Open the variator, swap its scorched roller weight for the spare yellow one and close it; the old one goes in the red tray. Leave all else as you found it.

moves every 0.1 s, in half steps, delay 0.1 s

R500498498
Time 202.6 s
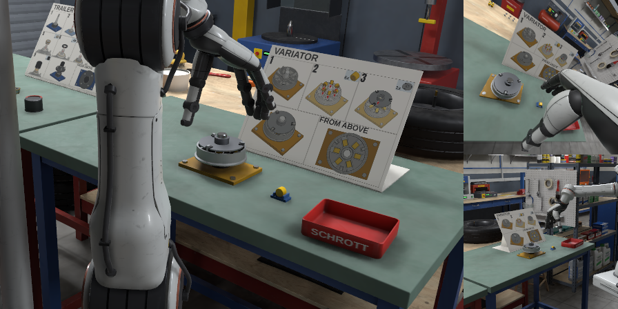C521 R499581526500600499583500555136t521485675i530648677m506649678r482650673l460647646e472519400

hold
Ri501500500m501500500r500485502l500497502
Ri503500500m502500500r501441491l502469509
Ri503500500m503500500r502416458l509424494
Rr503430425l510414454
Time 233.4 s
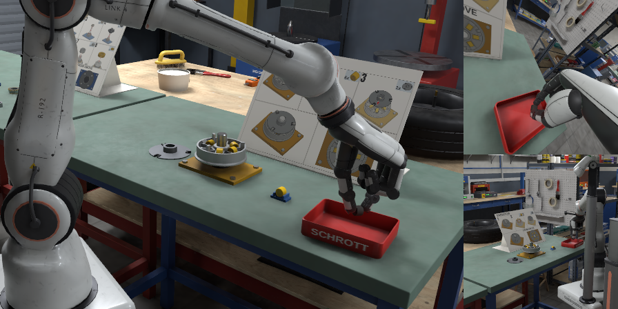C521 R567610485500600500599500512000t528548678i532580679m508557591r486557593l470555585e435519466

R496528500
R498540500
R498540500
R498532500
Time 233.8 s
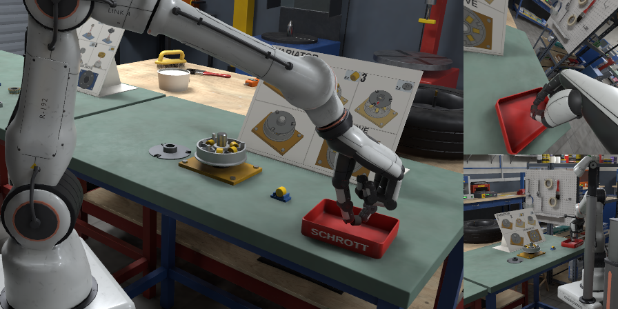C521 R567617485500600500599500512000t528548678i532580679m508557591r486557593l470555585e436519466

R498522500
R500510500
R500504500
hold
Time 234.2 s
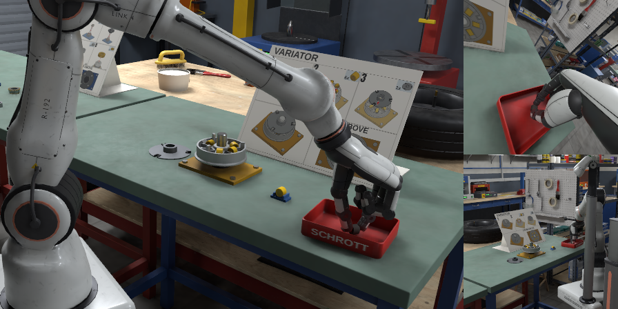C521 R567621485500600500599500512000t528548678i532580679m508557591r486557593l470555585e438520466

hold
Rt507491499i500504500
Rt509493499
Rt509493498
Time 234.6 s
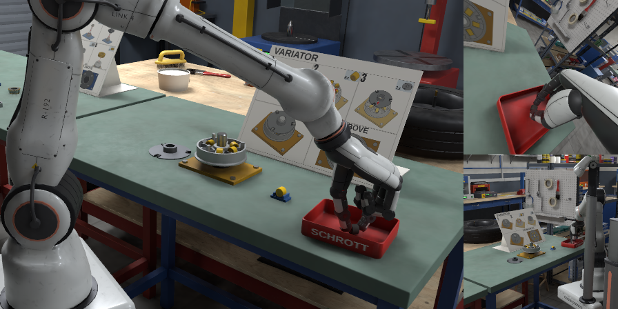C521 R567621485500600500599500512003t532544677i532581678m508557591r486557593l470555585e438520467

Rt501494500i499504500
Rt496499501
Rt494501501i498502500
Rt496503500
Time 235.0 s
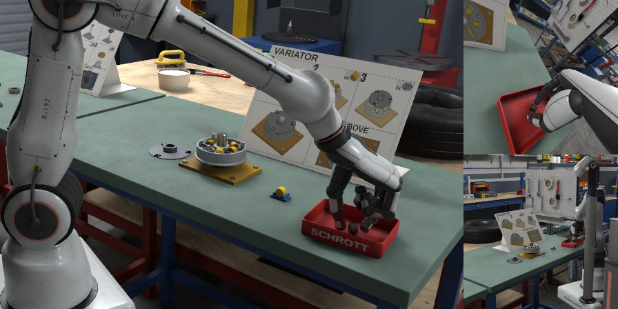C521 R567621485500600500599500512011t534538677i531586679m508557591r486557593l470555585e438520467

Rt498502500
Rt499502500i500500499
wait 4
R498500502
hold
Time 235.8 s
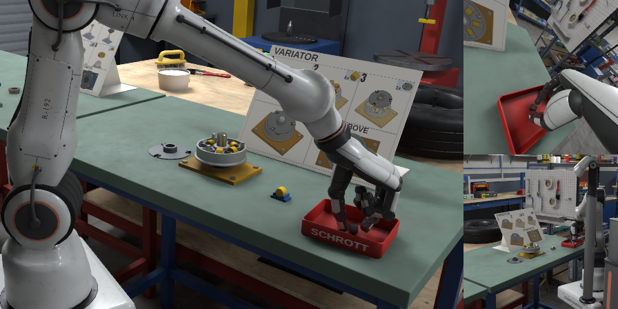C521 R567621485500600500599500512008t531542677i530586678m508557591r486557593l470555585e438520467

R498498500
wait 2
R498478500
R496456500500498500500
R492444508500496500500
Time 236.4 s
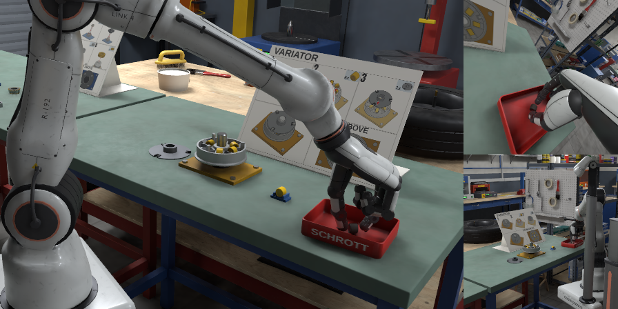C521 R566620485500600500599500512008t531542677i530586678m508557591r486557593l470555585e437520466

R483448518500490500500
R467468535500478500500
R455486549500468500500
R448500557500464502500
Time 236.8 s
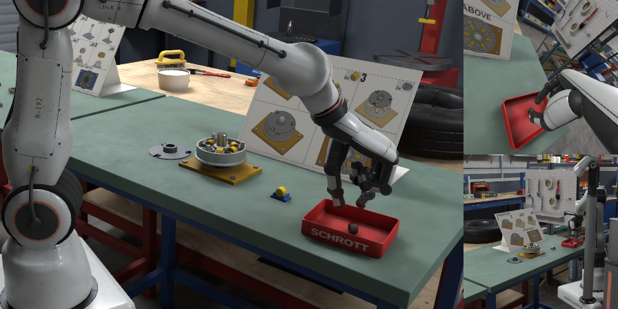C521 R563610489501600500598499521008t531542677i530586678m508557591r486557593l470555585e431519466

R446504559502462502500
R446504559502464502500
R444504560502462500500
R444504560502462500500
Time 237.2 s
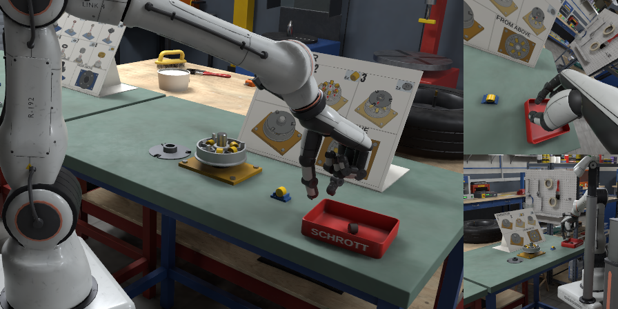C521 R551610502501600499589500546008t531542677i530586678m508557591r486557593l470555585e426519465

R444504560504462502500
R446506559504464504500
R452504553502468502500
R461504543502474502500
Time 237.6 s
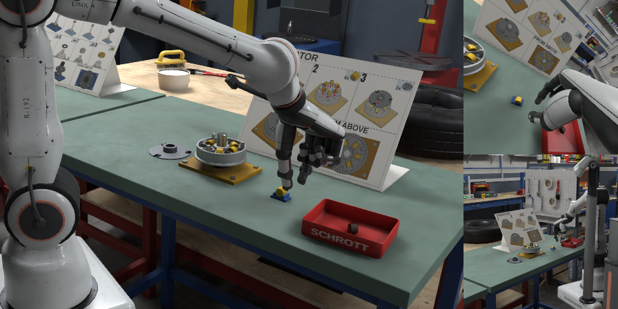C521 R540611514501600499573500569008t531542677i530586678m508557591r486557593l470555585e422519465

R473502527502482502500
R486502514502490502500
hold
hold
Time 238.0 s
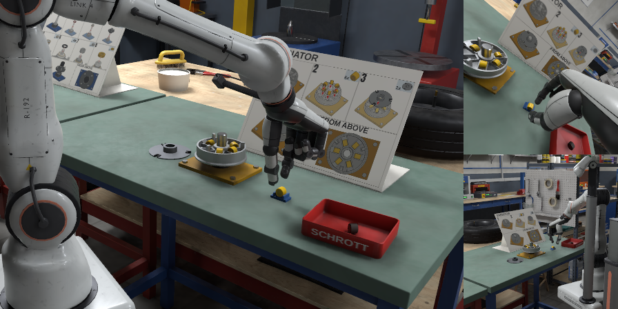C521 R534612521501600499562500579008t531542677i530586678m508557591r486557593l470555585e421519464

hold
hold
hold
hold
R506512508
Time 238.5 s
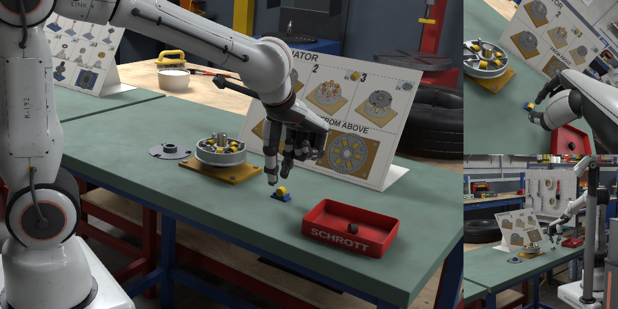C521 R534612521500600500562500579008t531542677i530586678m508557591r486557593l470555585e422519464

R512526516
R510532514
R506528508
R502524504502502500500
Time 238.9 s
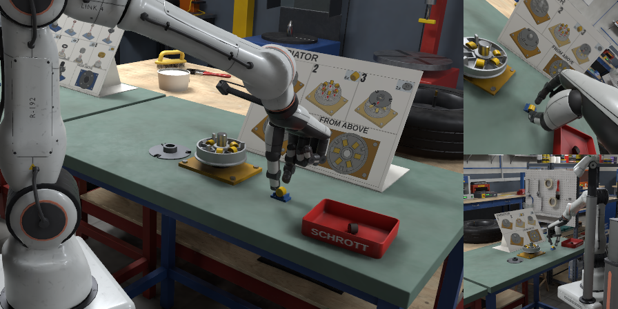C521 R535616524500600500562501579008t531542677i530586678m508557591r486557593l470555585e425519466

R500520500
R498512498
hold
hold
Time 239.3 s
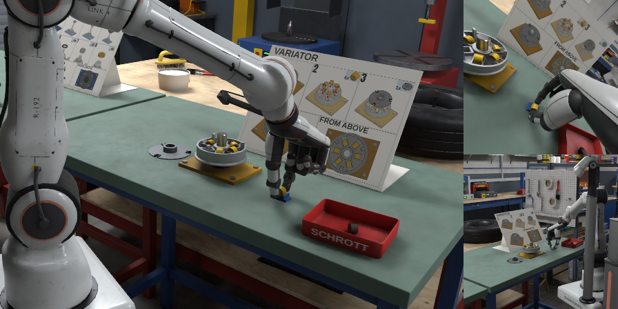C521 R536621524499600500562500578008t531542677i530586678m508557591r486557593l470555585e427519466

hold
Rt499506501i500496500
Rt499511499i500492498
Rt500512498i500492497
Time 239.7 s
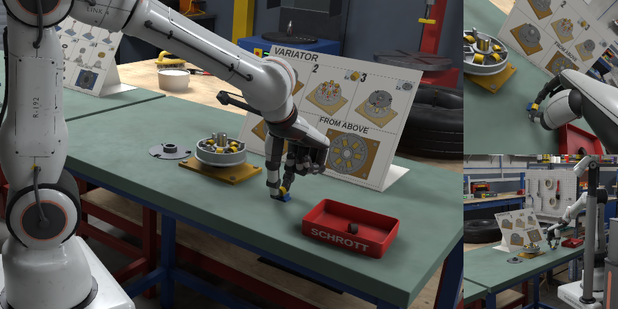C521 R535621524500600500562500578004t530545678i530584678m508557591r486557593l470555585e427519466

Rt501515496i500492497
Rt501516495i500492497
Rt503516495
Rt503516495i499492497
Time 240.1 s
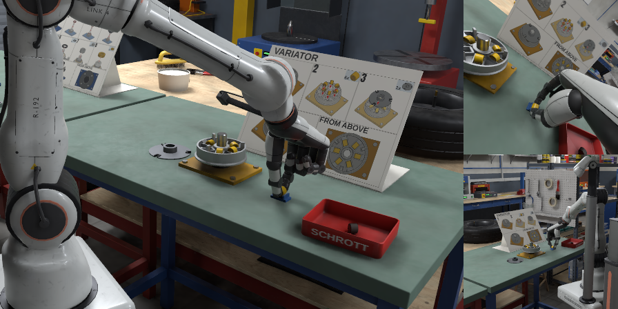C521 R535621524500600500562500578000t530551676i531582677m508557591r486557593l470555585e427519466

Ri499491497
hold
Rt502513496i499489496
hold
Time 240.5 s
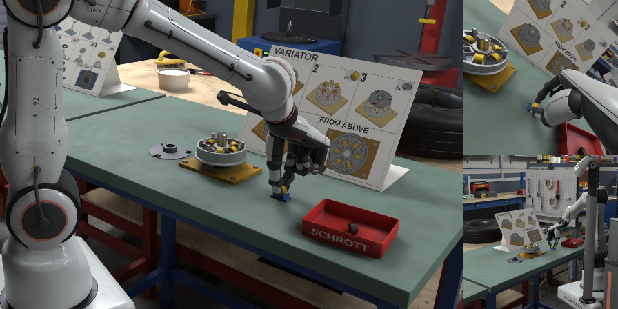C521 R536621524500600500562500578000t531553676i531584678m508557591r486557593l470555585e427519466

hold
R500484500
R500468500
R498462500
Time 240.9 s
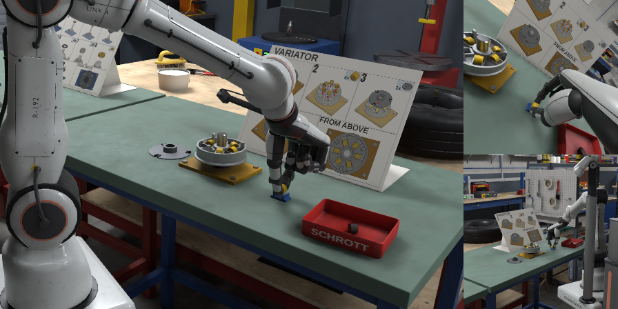C521 R536619524500600500562500578000t532553676i531584677m508557591r486557593l470555585e427519466

R500468498
R500480498
hold
hold
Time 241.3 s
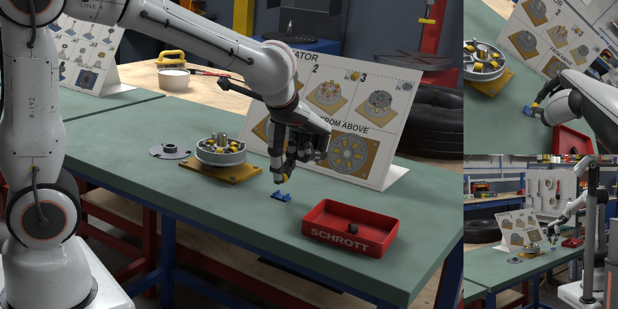C521 R536613524500600500562500578000t532553676i531584677m508557591r486557593l470555585e425519465

hold
R492494506498510500500
R484488514498520502500
R477482519496528502500
R473480521496534502500
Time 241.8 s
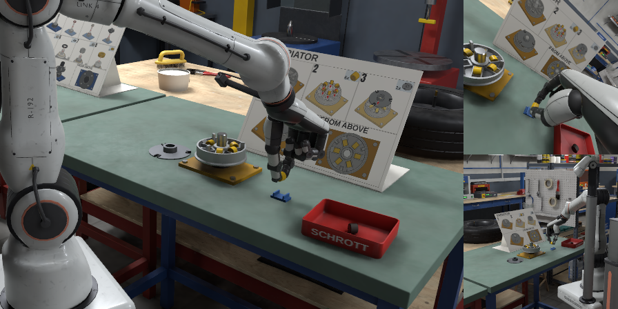C521 R534612526499600500568501573000t532553676i531584677m508557591r486557593l470555585e422519465

R471478523496536502500
R473478523496536502500
R475478523494536502500
R471476525494538504500
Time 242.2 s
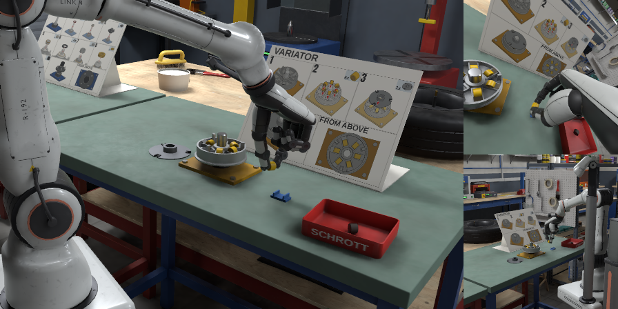C521 R529609530497600498583504556000t532553676i531584677m508557591r486557593l470555585e417519461

R469474529494544504500
R467474529494548504500
R465474531494548504500
R463476531494548504500
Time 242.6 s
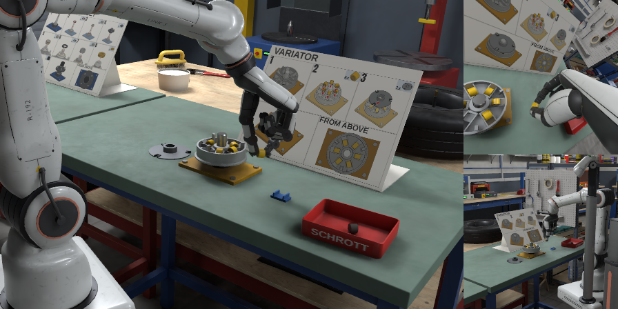C521 R522603536494600495597507523000t532553676i531584677m508557591r486557593l470555585e418519459

R463480533492550506500
R461484535492550506500
R461490535490548504500
R459494535488548504500
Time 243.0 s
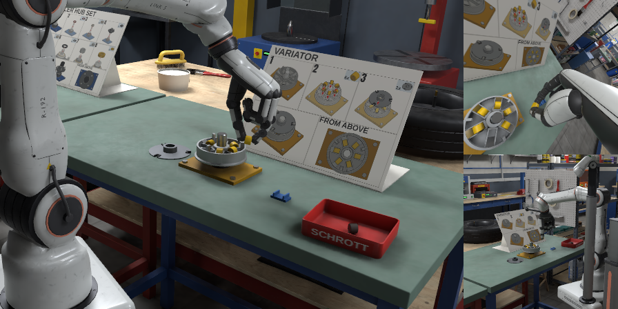C521 R514598543490599495598509485000t532553676i531584677m508557591r486557593l470555585e424519465

R457498537488548506500
R457500539488548506500
R459502537488548506500
R459502537488548506500
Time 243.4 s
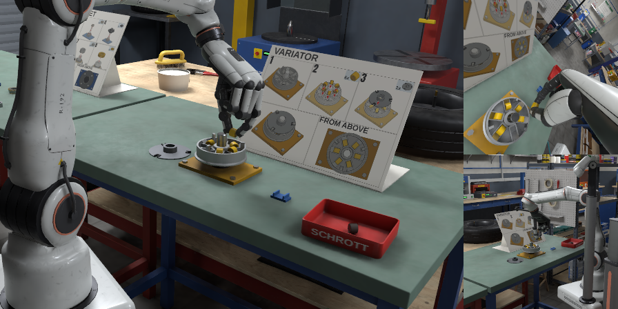C521 R505597551488599491586506450000t532553676i531584677m508557591r486557593l470555585e431520478

R457502535488548506500
R459502533488546506500
R461504533488546506500
R467504529492538506500
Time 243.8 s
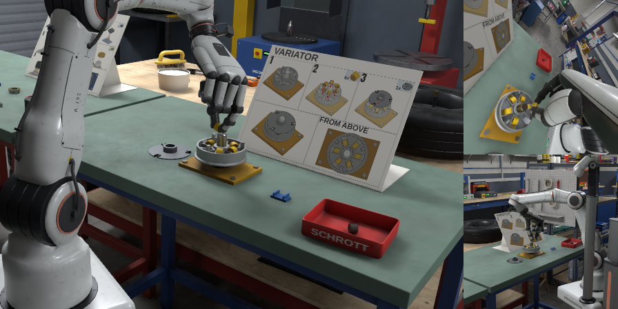C521 R496596559484598489563501422000t532553676i531584677m508557591r486557593l470555585e438525495

R473504521494528506500
R484502510498516506500
hold
R498500498500500504500
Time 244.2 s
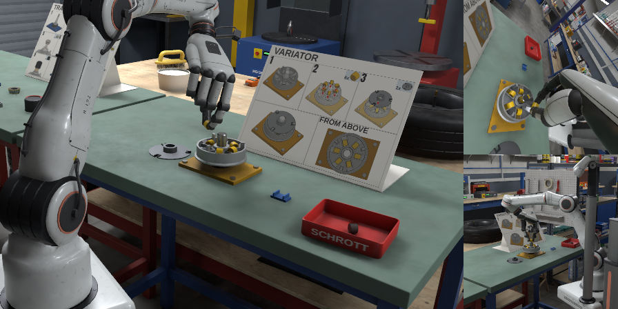C521 R490597564481597488544498410000t532553676i531584677m508557591r486557593l470555585e441530504

hold
hold
hold
hold
hold
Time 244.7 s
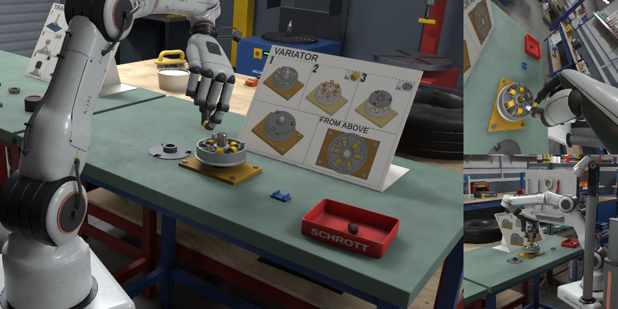C521 R490597564479597488544498410000t532553676i531584677m508557591r486557593l470555585e442530505

R500498494
hold
hold
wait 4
R502516490
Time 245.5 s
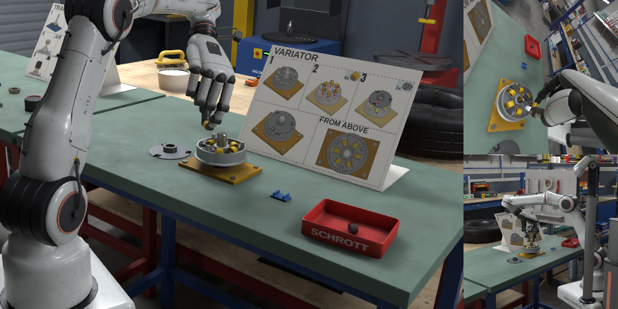C521 R490597563479597488544498410000t532553676i531584677m508557591r486557593l470555585e442530504

R502536484
R505540482
R502536486500498500500
R500528490
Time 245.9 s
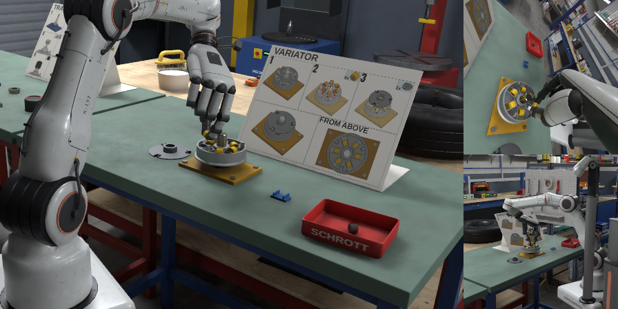C521 R491603561479597488544498410000t532553676i531584677m508557591r486557593l470555585e442529503

R500520494
R500510496
R500508498
R500504498
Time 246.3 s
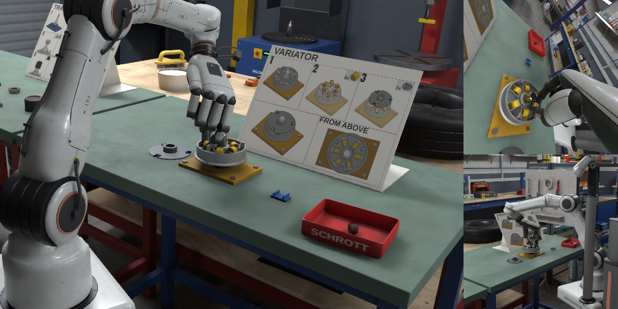C521 R491608560479597487545498411000t532554676i531585677m508557591r486557593l470555585e442529503

hold
hold
R498500496
R498502496
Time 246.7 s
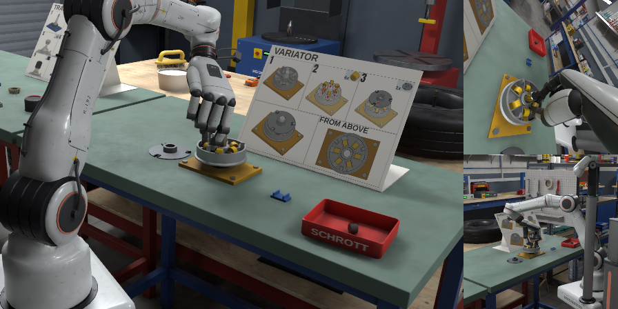C521 R491609560479597487545498411000t532554676i531585677m508557591r486557593l470555585e442529503

hold
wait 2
Rt500494500i500504500
Rt501495499i499504500
Rt502496498
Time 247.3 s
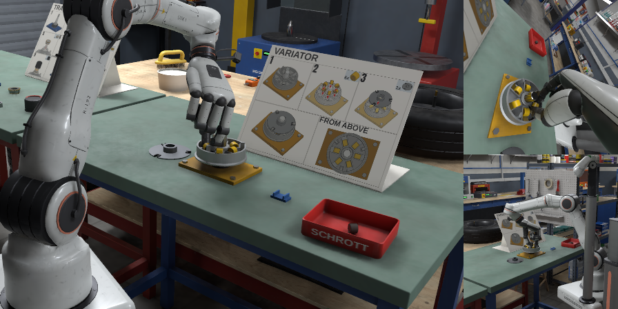C521 R491610560479597487545498411000t532554676i531585677m508557591r486557593l470555585e442529503

Rt500496499i499504500
Rt500496501
Rt499497502i500504500
Rt500502501i501506501
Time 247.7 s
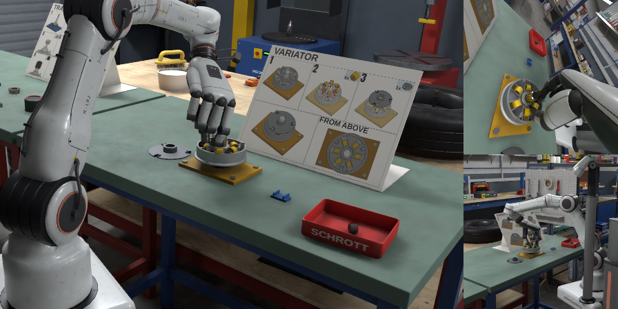C521 R491610560479597487545498411002t532548675i530586676m508557591r486557593l470555585e442529503

Rt500504501i502508502
Rt500504501i502508502
Rt500501500i502507502
R500500496t500498500i501507502
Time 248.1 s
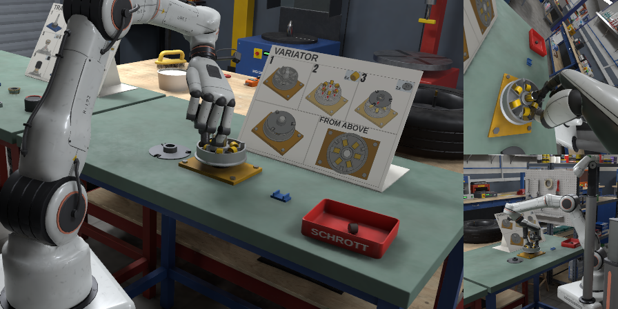C521 R491610560479597487545498411001t532550677i532588676m508557591r486557593l470555585e442529503

Ri500507502
Rt500498500i499507502
R500494496i499507502
R500486496i499507502
